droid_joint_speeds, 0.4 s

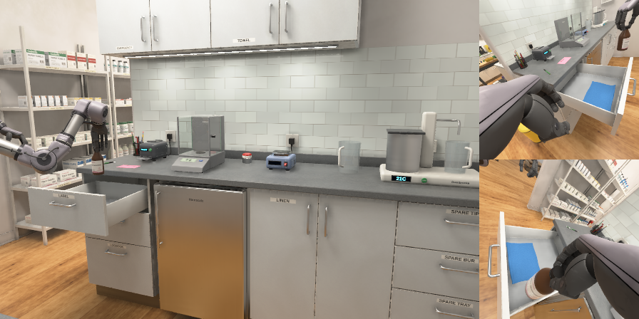R joints 48 36 94 72 -114 -33, 551 -384 1071, 0 0 -100, 53 85 0, 19, tips 15 30 124, 22 65 125, 5 63 126, -12 57 122, -31 59 110. L joints 26 22 135 58 -109 25, 460 202 1041, -9 -35 -93, -91 40 -6, 28, tips 15 -25 124, 22 -68 125, 5 -68 125, -13 -69 122, -33 -69 109. Torso joints 398. Base. Camera -516 -1904 1328, 83 53 -18, 54 -84 -1

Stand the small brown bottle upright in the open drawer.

[-0.27, -0.02, 0.04, -0.08, 0.20, -0.13, 0.96, 0.000, 0.000, 0.000, 0.000, 0.000, 0.000, 0.000, 0.000, 0.000, 0.000, 0.000, 0.000, 0.000, 0.000, 0.000, 0.00, 0.00, 0.00, 0.00, 0.00, 0.00, 0.71, 0.000, 0.000, 0.000, 0.000, 0.000, 0.000, 0.000, 0.000, 0.000, 0.000, 0.000, 0.000, 0.000, 0.000, 0.000, 0.000, 0.000, 0.001, 0.000]
